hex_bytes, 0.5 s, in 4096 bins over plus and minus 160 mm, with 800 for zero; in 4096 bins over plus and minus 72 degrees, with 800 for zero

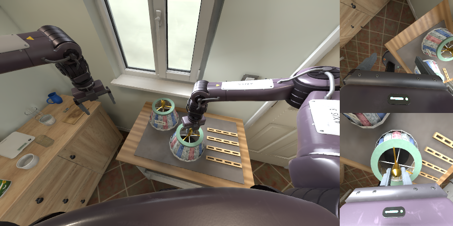R 119 570 327, 0 100 0, 97 0 24, 27. L -332 407 366, 0 100 0, 81 0 58, 110. Base. Camera 807, 0 78 62, 100 0 0

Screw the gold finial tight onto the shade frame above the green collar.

8047FF8027F97FFEA7FF88027FC801800800800000800800800
